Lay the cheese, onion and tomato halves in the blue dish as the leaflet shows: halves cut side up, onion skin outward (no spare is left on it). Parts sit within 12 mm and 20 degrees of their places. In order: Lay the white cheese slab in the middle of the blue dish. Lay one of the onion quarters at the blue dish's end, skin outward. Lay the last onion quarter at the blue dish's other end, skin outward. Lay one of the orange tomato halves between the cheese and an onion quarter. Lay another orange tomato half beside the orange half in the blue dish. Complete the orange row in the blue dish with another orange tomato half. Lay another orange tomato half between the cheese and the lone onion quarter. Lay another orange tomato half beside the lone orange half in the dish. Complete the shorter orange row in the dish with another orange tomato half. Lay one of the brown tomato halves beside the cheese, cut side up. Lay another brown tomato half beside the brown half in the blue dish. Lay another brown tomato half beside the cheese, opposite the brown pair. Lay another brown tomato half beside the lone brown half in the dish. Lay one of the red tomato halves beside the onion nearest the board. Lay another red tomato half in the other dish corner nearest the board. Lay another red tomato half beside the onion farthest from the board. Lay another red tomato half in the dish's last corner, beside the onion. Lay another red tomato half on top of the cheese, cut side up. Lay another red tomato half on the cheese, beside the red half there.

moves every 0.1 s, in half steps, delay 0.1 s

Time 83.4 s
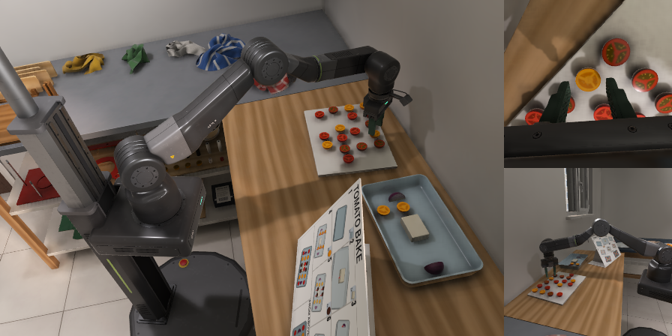C545 R576725503500600500438500421044e490636480

hold
R496498498
hold
hold
R498514498
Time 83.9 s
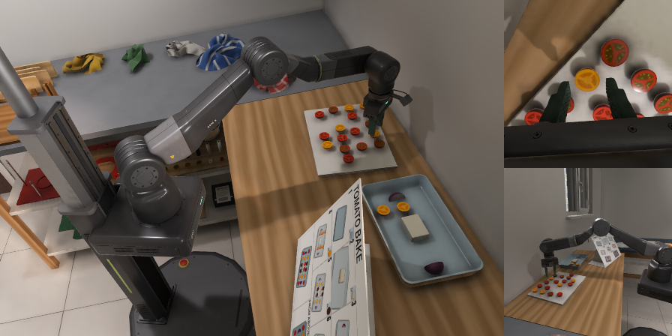C545 R576724503500600500438500421044e490636480

R498528500
R498530500
R496524500
R496514498
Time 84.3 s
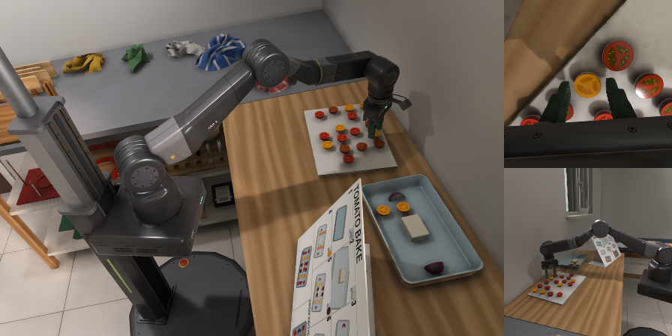C545 R576729503500600500438500421044e491638481

hold
hold
R498496498500500500486
hold
hold
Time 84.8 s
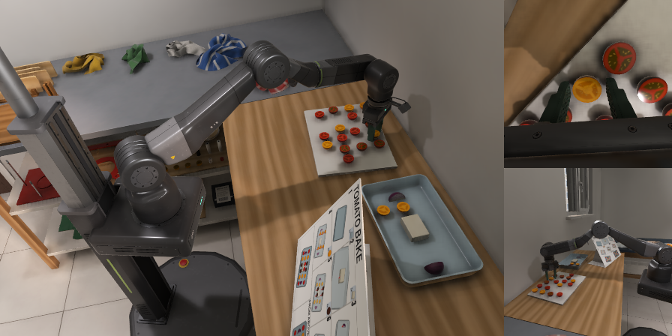C545 R576731503500600500439500421044e492639481

hold
hold
hold
R498496498
R498478498
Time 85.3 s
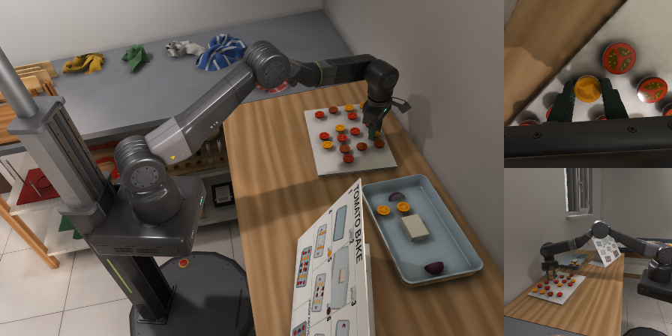C545 R576731503500600500439500421032e492639481

R498458500
R496450500
R496458498
R498474498
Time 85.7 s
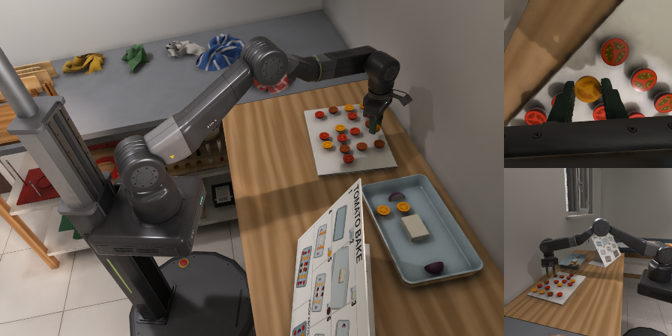C545 R576723503500600500438500421032e490636480

hold
hold
hold
R503488474500498500500
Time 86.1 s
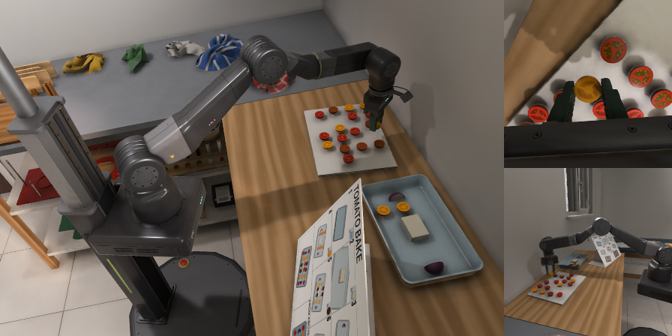C545 R576721503500600500438500421032e490635480

R509478447500492500500
R516474423500484500500
R519476413500476500500
R519478405500472500500
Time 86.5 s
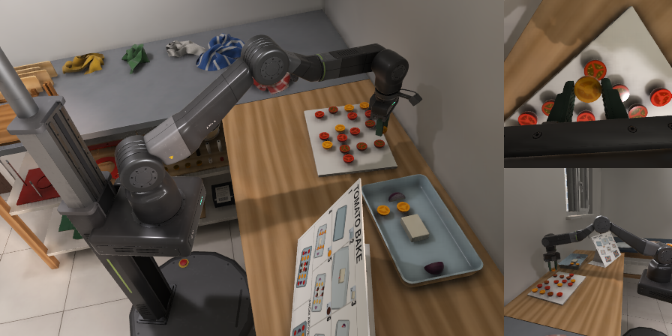C545 R579718490500600500446500416032e491632475

R520482401500472500500
R522486400500472500500
R522490400500472498500
R520494399500472500500
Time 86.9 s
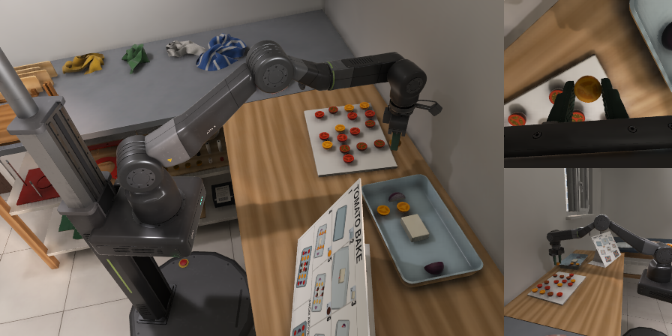C545 R584714469500600500465500406032e494631464

R520496399500470500500
R522502402500470500500
R522506402498472500500
R519514403498472498500
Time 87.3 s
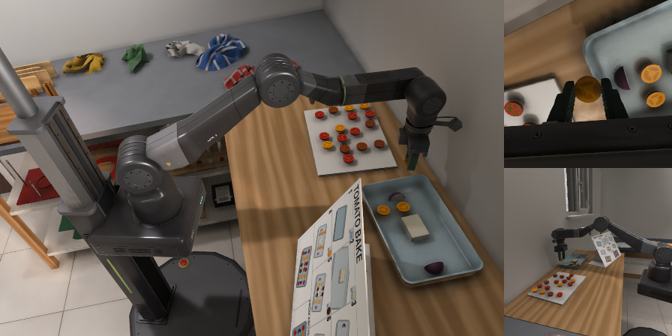C545 R589715447499600501487500401032e498634452

R519526409500474498500
R515538429500484500500
R509552451500492500500
R503554474
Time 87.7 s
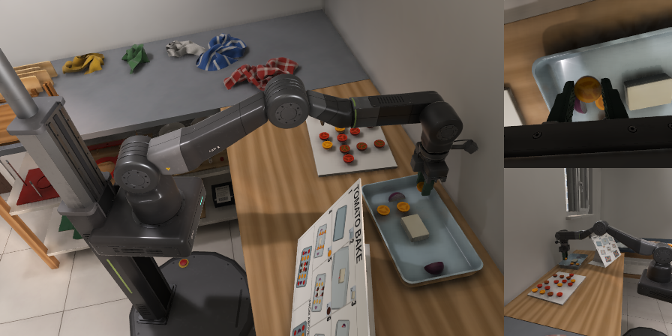C545 R593722430500600500503500400032e502642443

R501550490
R498538498
R498528498500500500508
R498514500
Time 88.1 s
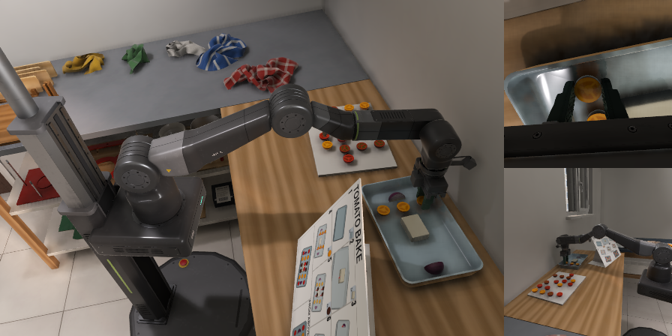C545 R593732428500600500504500400032e504649441

hold
hold
hold
hold
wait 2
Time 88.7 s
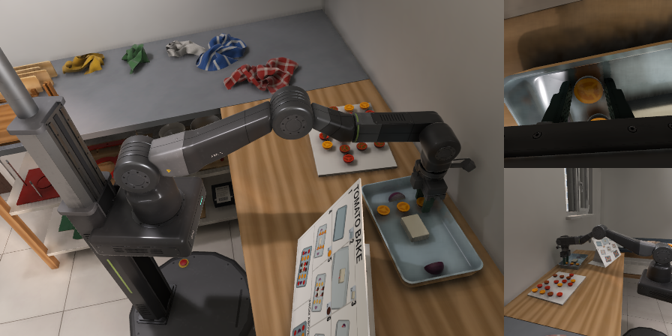C545 R593733428500600500504500400040e505650441

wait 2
R496470502
R493442505500500500504
R480426520500496500500
R462430538500490502500
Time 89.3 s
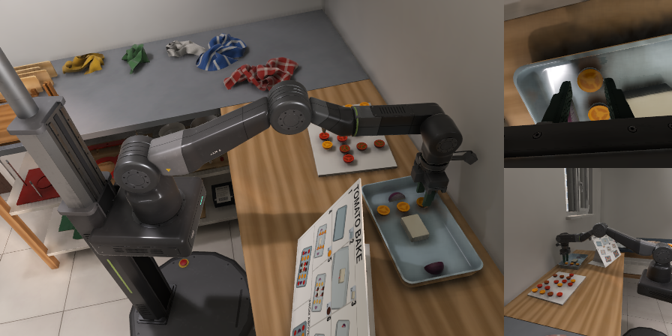C545 R593727428500600500504500400040e504646441

R448444557500480502500
R439464568500472504500
R435480572499466506500
R433488572499466506500
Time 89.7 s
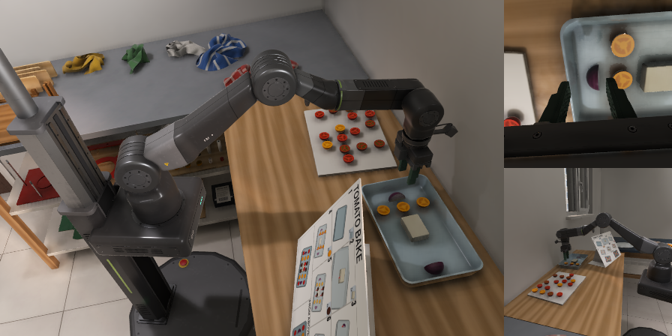C545 R581715442498600500521500402044e496628447

R433492572497466506500
R433492572497464506500
R435496572498464504500
R435498570498466504500
